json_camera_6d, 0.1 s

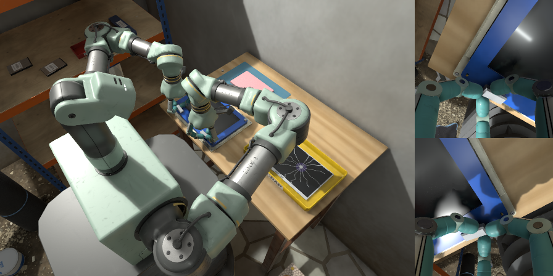R -3 -4 981, 10 61 79, -39 75 -53, 12, tips 0 -16 132, 10 6 130, -13 8 132. L -115 -117 1071, 1 57 82, 98 -18 11, 11, tips 0 18 132, 9 -6 131, -10 -7 132. Base. Camera 1644, -8 -57 -82
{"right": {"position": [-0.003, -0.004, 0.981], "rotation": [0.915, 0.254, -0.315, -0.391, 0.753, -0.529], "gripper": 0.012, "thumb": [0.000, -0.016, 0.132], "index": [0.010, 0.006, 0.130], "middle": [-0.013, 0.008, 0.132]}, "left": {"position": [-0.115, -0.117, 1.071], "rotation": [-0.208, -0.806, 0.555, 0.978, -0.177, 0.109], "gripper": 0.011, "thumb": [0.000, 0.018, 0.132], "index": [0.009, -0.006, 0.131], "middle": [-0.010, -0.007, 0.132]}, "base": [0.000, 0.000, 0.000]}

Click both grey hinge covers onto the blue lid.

{"right": {"position": [-0.001, -0.001, 0.982], "rotation": [0.912, 0.258, -0.318, -0.396, 0.751, -0.528], "gripper": 0.000, "thumb": [0.000, -0.012, 0.130], "index": [0.010, 0.006, 0.130], "middle": [-0.010, 0.003, 0.130]}, "left": {"position": [-0.118, -0.117, 1.074], "rotation": [-0.251, -0.792, 0.556, 0.968, -0.198, 0.155], "gripper": 0.000, "thumb": [0.000, 0.012, 0.129], "index": [0.008, -0.005, 0.130], "middle": [-0.007, 0.000, 0.129]}, "base": [0.000, 0.000, 0.000]}
